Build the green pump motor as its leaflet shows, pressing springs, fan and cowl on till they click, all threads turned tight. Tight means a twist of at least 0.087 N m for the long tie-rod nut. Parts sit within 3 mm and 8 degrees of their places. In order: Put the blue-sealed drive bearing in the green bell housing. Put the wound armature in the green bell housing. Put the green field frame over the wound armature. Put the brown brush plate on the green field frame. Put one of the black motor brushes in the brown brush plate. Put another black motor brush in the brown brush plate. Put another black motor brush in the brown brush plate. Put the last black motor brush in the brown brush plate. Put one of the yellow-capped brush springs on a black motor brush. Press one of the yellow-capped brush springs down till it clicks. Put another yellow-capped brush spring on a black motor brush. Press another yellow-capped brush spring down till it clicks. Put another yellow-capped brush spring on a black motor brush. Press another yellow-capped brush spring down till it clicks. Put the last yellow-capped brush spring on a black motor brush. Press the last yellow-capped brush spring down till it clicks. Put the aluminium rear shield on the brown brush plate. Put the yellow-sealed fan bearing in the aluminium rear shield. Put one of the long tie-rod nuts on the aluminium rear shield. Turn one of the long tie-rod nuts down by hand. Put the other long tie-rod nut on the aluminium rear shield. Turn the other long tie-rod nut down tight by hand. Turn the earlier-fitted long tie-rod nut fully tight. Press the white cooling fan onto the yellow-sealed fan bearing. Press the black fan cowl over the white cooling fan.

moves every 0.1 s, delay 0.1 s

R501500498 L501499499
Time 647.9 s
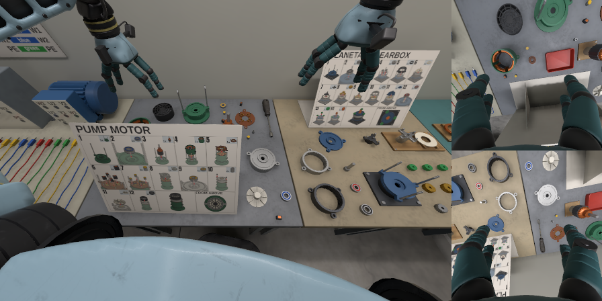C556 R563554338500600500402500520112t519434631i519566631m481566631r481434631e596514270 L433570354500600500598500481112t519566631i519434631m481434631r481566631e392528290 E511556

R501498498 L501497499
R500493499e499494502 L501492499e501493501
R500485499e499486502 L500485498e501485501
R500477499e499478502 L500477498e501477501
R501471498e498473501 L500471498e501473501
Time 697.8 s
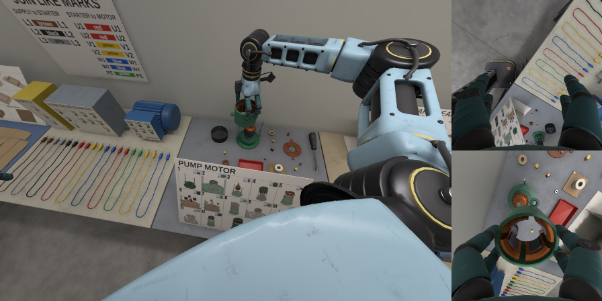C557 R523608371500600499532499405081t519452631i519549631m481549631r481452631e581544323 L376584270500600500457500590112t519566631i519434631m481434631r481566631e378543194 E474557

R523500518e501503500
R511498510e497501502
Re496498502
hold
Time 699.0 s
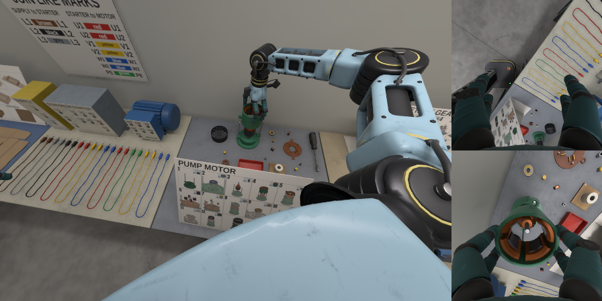C557 R530622378500600499532499405081t519452631i519549631m481549631r481452631e581548323 L376583270500600500457500590112t519566631i519434631m481434631r481566631e378542194 E474557

R500506497
hold
R500497498
hold
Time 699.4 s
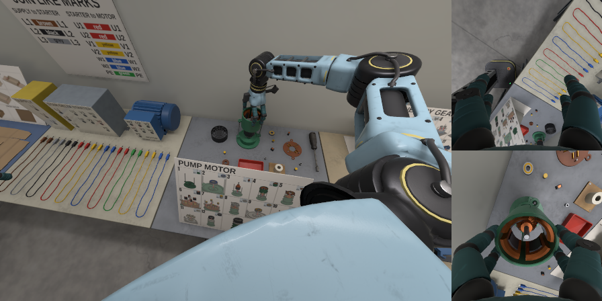C557 R530626378500600499532499405081t519452631i519549631m481549631r481452631e581550324 L376583270500600500457500590112t519566631i519434631m481434631r481566631e378542195 E474557

Ri501440481m501440480r501559480
Ri501440481m501440480r501559480
R500500499i501440481m501440480r501559480
R500511499i501440481m501440480r501559480
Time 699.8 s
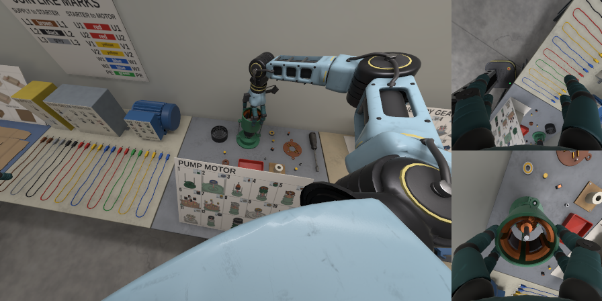C557 R530626378500600499532499405081t519452631i519549631m481549631r481452631e581550324 L376583270500600500457500590112t519566631i519434631m481434631r481566631e378542195 E474557

R500523499i501440482m501440481r501559481
R500532499i501440481m501440480r501559480
R500533499i501440481m501440480r501559480
R500531498i501440481m501440480r501559480
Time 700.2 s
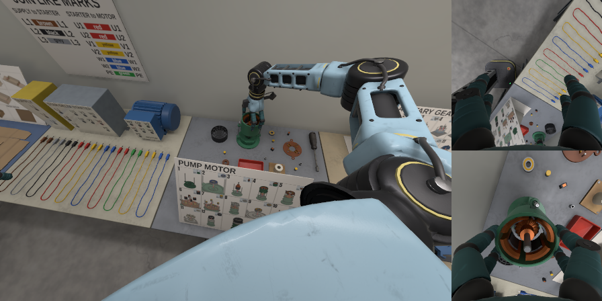C557 R530636378500600499532499405081t519452631i519549631m481549631r481452631e579553325 L376583270500600500457500590112t519566631i519434631m481434631r481566631e378542195 E474557

R500524498i501440482m501440481r501559481
R500516498i502440482m501440481r501559481
R500507498i502440482m502440481r502559481
Ri502440481m502440480r502559480
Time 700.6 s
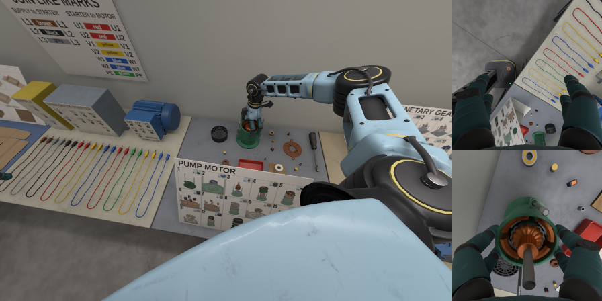C557 R530645378500600499532499405081t519452631i519549631m481549631r481452631e576558325 L376583270500600500457500590112t519566631i519434631m481434631r481566631e378542194 E474557

R500497498i502440482m502440480r502559481
Ri502440482m502440481r502559481
Ri502440482m502440481r502559481
Ri502440481m502440480r502559480
R500500498t499531497i501452491m501452490r501547490
Rt500511500i501483500m501483500r501517500
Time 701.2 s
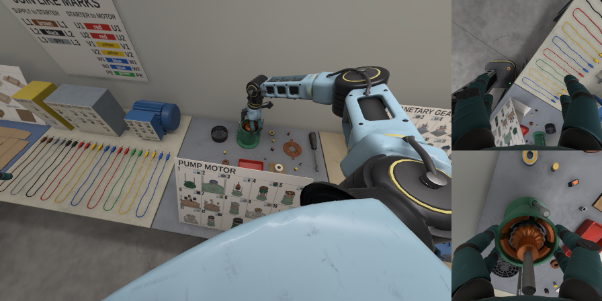C557 R530646379500600499532499405081t519452631i519549631m481549631r481452631e576558326 L376583270500600500457500590112t519566631i519434631m481434631r481566631e378542195 E474557

Rt500499500i500501500m500501500r500499500
Rt500497500i500503500m500503500r500497500
Rt500496500i500505500m500505500r500496500
Rt499488500i500512500m500512500r500489500
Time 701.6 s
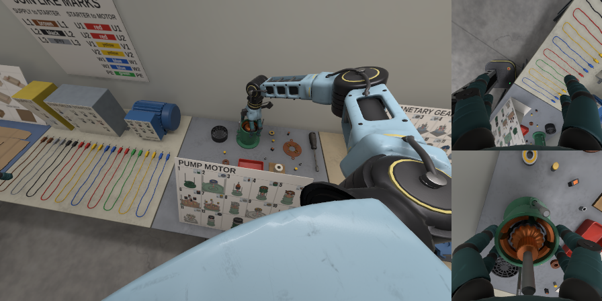C557 R530646379500600500532500405087t520449631i519552631m481552631r481449631e576558326 L376583271500600500457500590112t519566631i519434631m481434631r481566631e378542195 E474557

Rt499488500i500509500m500509500
Rt499494500i500504500m500505500r500494500
R501498499r500499500
R501491499t500502500
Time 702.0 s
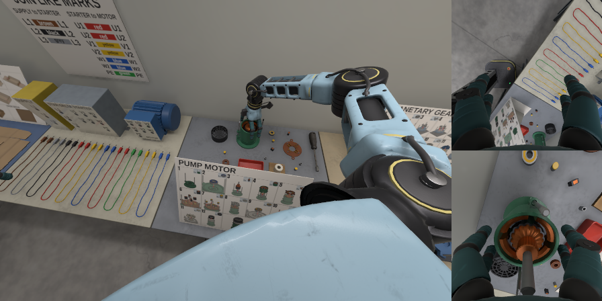C557 R530646379500600500532499405107t519438631i519561631m481561631r481439631e576558326 L376583271500600500457500590112t519566631i519434631m481434631r481566631e378542195 E474557

R501480499e503489500
R501463499
R501450499
R501446498
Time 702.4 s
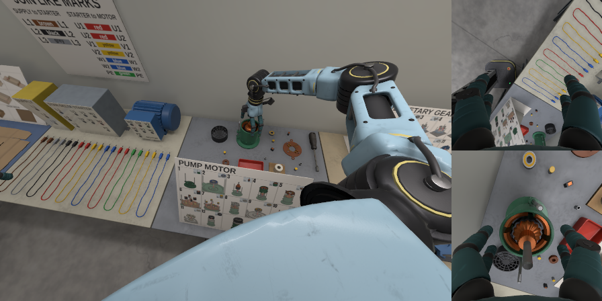C557 R530638379500600500532500405105t519440631i519560631m481561631r481440631e577556326 L376584271500600500457500590112t519566631i519434631m481434631r481566631e378542195 E474557

R501451498
R500468499
R500484500
hold
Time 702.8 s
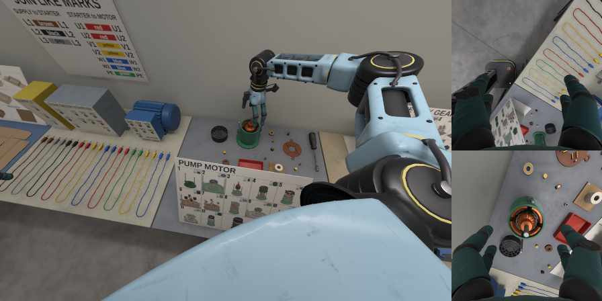C557 R530624379500600500532500405105t519440631i519560631m481561631r481440631e581550325 L375584271500600500457500590112t519566631i519434631m481434631r481566631e378542195 E474557

hold
hold
R501499498
hold
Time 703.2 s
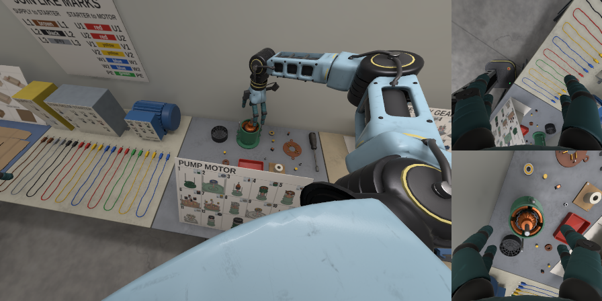C557 R530623379500600499532499405105t519440631i519560631m481561631r481440631e581549324 L376584271500600500457500590112t519566631i519434631m481434631r481566631e378542195 E474557

hold
R508492495500504500500t500506500i500495500m500495500r500505500
R518485491500510500500
R533486487500519500500t500506500r500505500
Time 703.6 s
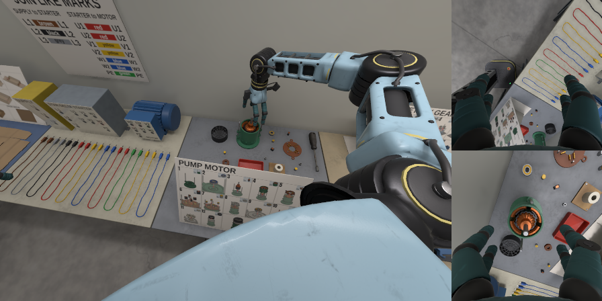C557 R531622378500600499530499405099t519443631i519558631m481558631r481442631e582549324 L376584271500600500457500590112t519566631i519434631m481434631r481566631e378542195 E474557

R546493485500527500500i500496500m500496500r500504500
R553504486500533500500t500507501i500491501m500491501r500509501
R553512489500537500500t500500501i500498500m500498500r500501500
R549518491500539500500t500499500
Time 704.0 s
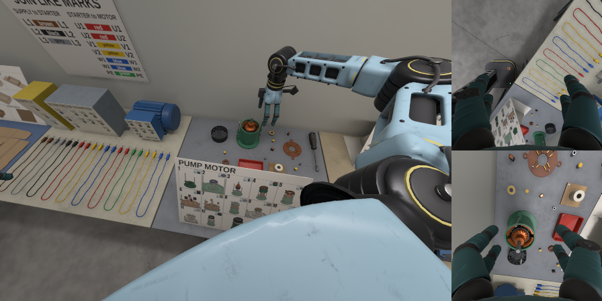C557 R546620374500600500498500400086t519450631i519551632m481552632r481449632e593549317 L375584271500600500457500590112t519566631i519434631m481434631r481566631e378542195 E474557

R545521492500540500500
R542523492500540500500
R541524493500540500500
R540526492500539500500
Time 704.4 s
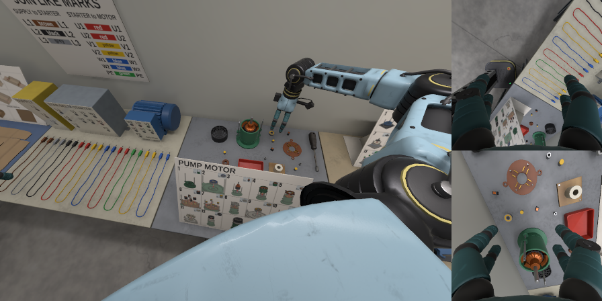C557 R561628371500600500452500412089t519447631i519552631m481553631r481447631e601551309 L375584271500600500457500590112t519566631i519434631m481434631r481566631e378542195 E474557

R539528491500539500500
R539531489500539499500
R540534488500540499500
R538538485500538499500
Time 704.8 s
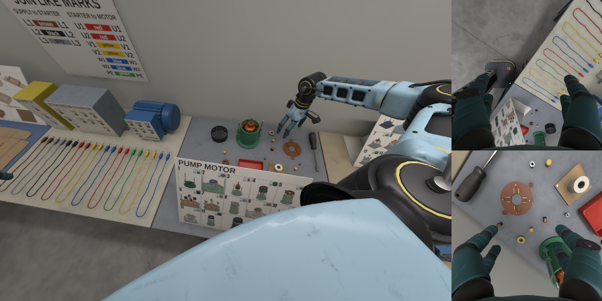C557 R575638368500600500418500443089t519447631i519553631m481553631r481447631e605553305 L375584271500600500457500590112t519566631i519434631m481434631r481566631e377542195 E474557

R534541483500534500500
R526537484500525500500
R518530487501517500500
R510518492
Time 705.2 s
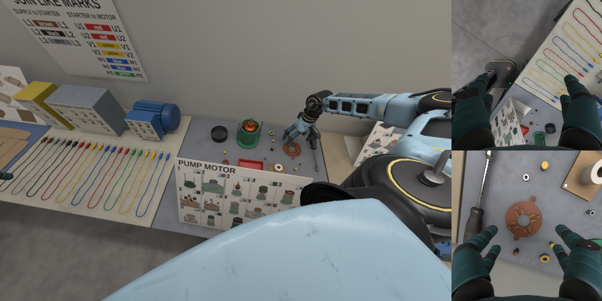C557 R586651363500600500403500478089t519447631i519553631m481553631r481447631e606555302 L375584271500600500457500590112t519566631i519434631m481434631r481566631e377542196 E474557

hold
R501502498500501500500
hold
hold
hold
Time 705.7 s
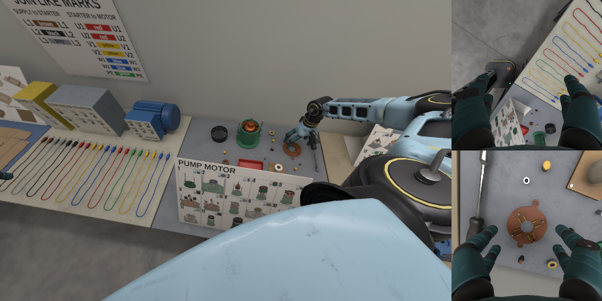C557 R587655362500600500401500483089t519447631i519553631m481553631r481447631e606556302 L375584271500600500457500590112t519566631i519434631m481434631r481566631e377542196 E474557

hold
hold
R498499499
hold
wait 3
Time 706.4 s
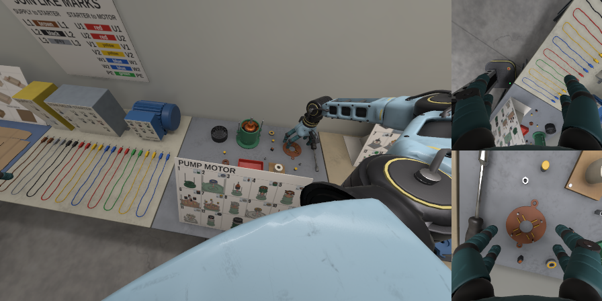C557 R587655362500600500401500483089t519447631i519553631m481553631r481447631e606556302 L375584271500600500457500590112t519566631i519434631m481434631r481566631e377542196 E474557

R500507499500499500500
R500515499e493501510
R500524499500498500500
R501527500
R501525500
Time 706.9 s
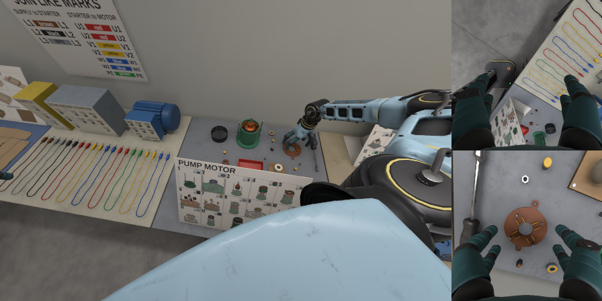C557 R587659362500600500402500482089t519447631i519553631m481553631r481447631e604556305 L375584271500600500457500590112t519566631i519434631m481434631r481566631e377542196 E474557

R501520499
R500511499
hold
hold
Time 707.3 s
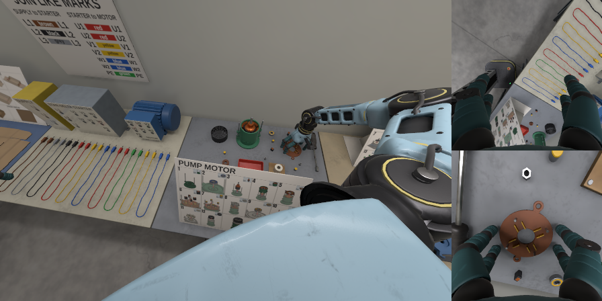C557 R587667362500600500402500481089t519447631i519553631m481553631r481447631e601559308 L375584271500600500457500590112t519566631i519434631m481434631r481566631e378542195 E474557

hold
Rt500512501i500493501m500493501r500507501
hold
Rt500511501i500493501m500493501r500507501
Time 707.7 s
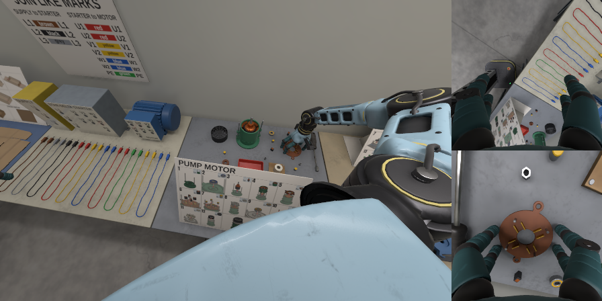C557 R587667362500600500402500481080t519453632i519550632m481550632r481450632e601559309 L375584271500600500457500590112t519566631i519434631m481434631r481566631e378542195 E474557

Rt500507499i500493500m500494500r500507500
Ri500493500m500495500r500507500
Ri500493500m500496500r500507500
Ri500493500m500496500r500507500
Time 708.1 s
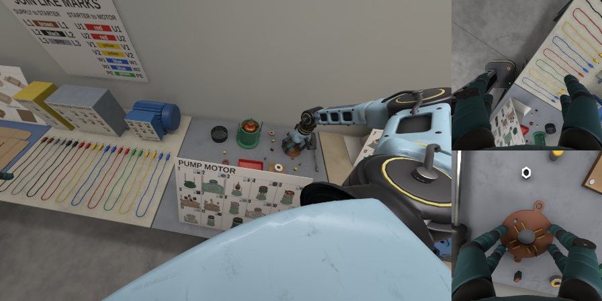C557 R587667362500600500402500481064t519463631i519543632m481543632r481457632e601559309 L375584271500600500457500590112t519566631i519434631m481434631r481566631e377542195 E474557

Ri500493500r500507500
hold
Rm500498499
hold
Rm500498499
Rm500498499
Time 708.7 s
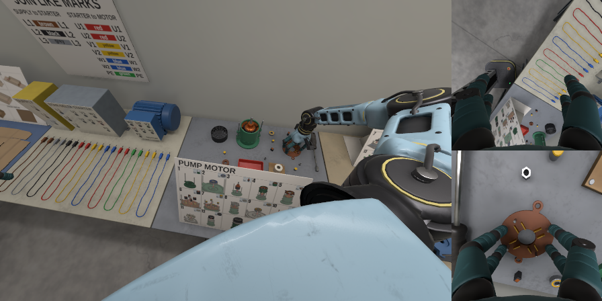C557 R587667362500600500402500481062t519463631i519542632m481538631r481458632e601559309 L375584271500600500457500590112t519566631i519434631m481434631r481566631e377542195 E474557

hold
R500493499
R500481499
R495466501500496500500
R487453503500487500500
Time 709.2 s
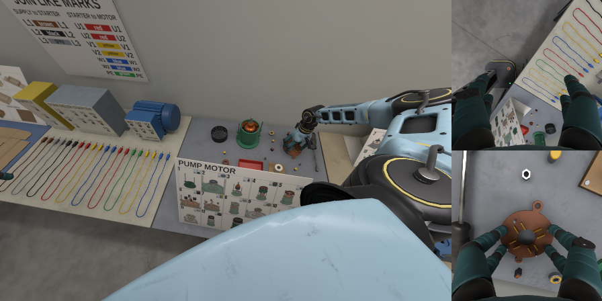C557 R587664362500600500402500481062t519463631i519541632m481537631r481458632e602558307 L375584271500600500457500590112t519566631i519434631m481434631r481566631e377542195 E474557

R478446506500477500500
R472444509500469500500
R469447511500464500500
R468451512500462500500
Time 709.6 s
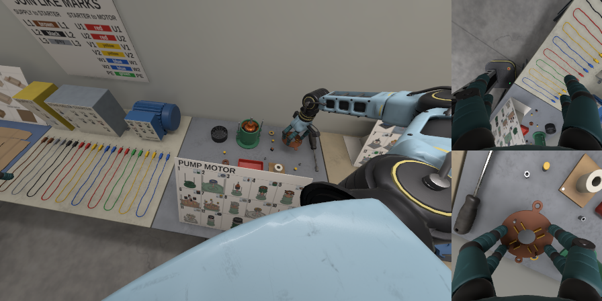C557 R580646365500600500410500456062t519463631i519541632m481537631r481458632e606554303 L375584271500600500457500590112t519566631i519434631m481434631r481566631e377542196 E474557

R468456512500461500500
R468459512500460500500
R467463512500460500500
R466465511499460500500e485491518 Le500500501
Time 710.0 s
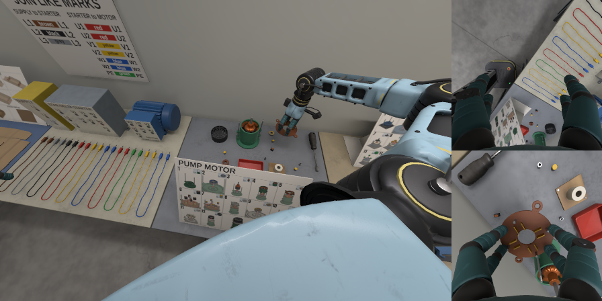C557 R569631369500600500440500420062t519463631i519541632m481537631r481458632e605552305 L375584271500600500457500590112t519566631i519434631m481434631r481566631e377542195 E474557

R463468511500461500500
R461470512500461500500
R457474512500461500500
R452478512500460500500
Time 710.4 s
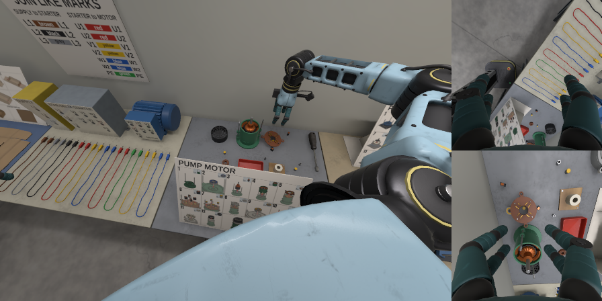C557 R556620374500600500483500401057t519463631i519536632m481537631r481463632e600550311 L375584271500600500457500590112t519566631i519434631m481434631r481566631e378542195 E474557

R448487511500462500500
R445499509500465500500
R450509505500471500500
R461516502500479500500
